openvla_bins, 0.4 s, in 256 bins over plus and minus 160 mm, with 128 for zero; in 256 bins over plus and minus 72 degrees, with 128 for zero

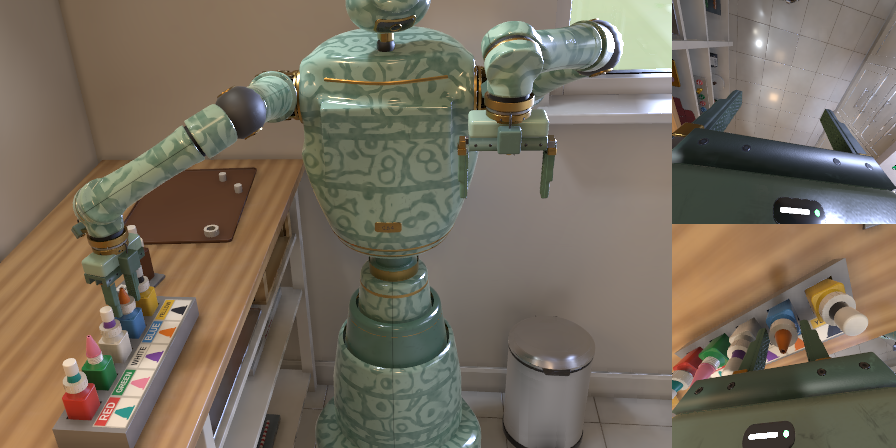R -392 146 1331, 7 87 49, 38 -47 79, 44. L 257 -54 1097, 6 87 49, 99 1 -14, 110. Base. Camera 1746, -6 -87 -49

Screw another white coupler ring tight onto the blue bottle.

128 128 128 127 127 128 69 128 128 128 128 128 128 255 128 128 128
